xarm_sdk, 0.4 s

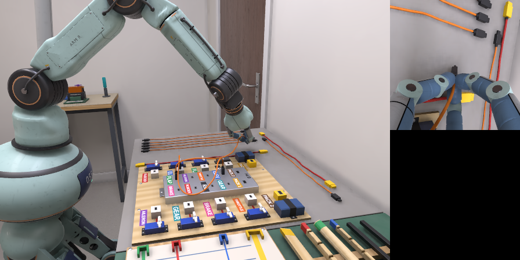R 610 -17 50, 41 40 -82, 90 -33 29, 0, tips 0 -8 147, 5 5 146, -8 4 147. Base. Camera 302 -831 367, 15 94 -31, 98 -17 -4
arm.set_servo_cartesian([610.2, -16.7, 49.8, 160.8, -29.4, 79.6])
arm.set_gripper_position(0)
arm.move_thumb(0.0, -7.9, 146.8)
arm.move_index(5.1, 4.6, 146.0)
arm.move_middle(-8.5, 3.8, 147.2)
base.move(0.0, 0.0, 0.0)

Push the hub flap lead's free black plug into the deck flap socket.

arm.set_servo_cartesian([611.6, -16.0, 50.6, 165.4, -23.7, 77.7])
arm.move_thumb(0.0, 1.8, 138.9)
arm.move_index(6.9, -4.0, 142.4)
arm.move_middle(-6.7, 3.0, 146.6)
base.move(0.1, 0.0, 0.0)
